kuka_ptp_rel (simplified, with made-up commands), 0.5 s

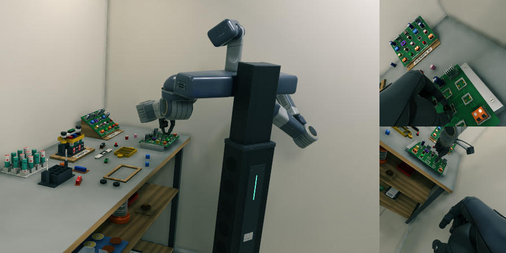R joints 107 61 -55 118 98 -101 -28, 296 -371 162, 0 0 -100, 82 57 0, 11, tips 14 28 124, 15 66 125, 7 43 74, -10 40 66, -21 39 60. L joints -11 74 -74 60 31 -103 99, 562 -52 54, 0 0 -100, -79 -61 0, 2, tips 15 -33 124, 16 -56 125, 6 -45 63, -10 -43 56, -22 -41 51. Torso joints 517. Base. Camera -1182 1041 650, 79 -56 -26, -56 -82 9

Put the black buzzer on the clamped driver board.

R: GRIP(11.5)
L: PTP_REL {A1 0.22, A2 -0.01, A3 0.01, A4 0.20, A5 -0.01, A6 -0.04, A7 -0.08}
L: GRIP(0.1)
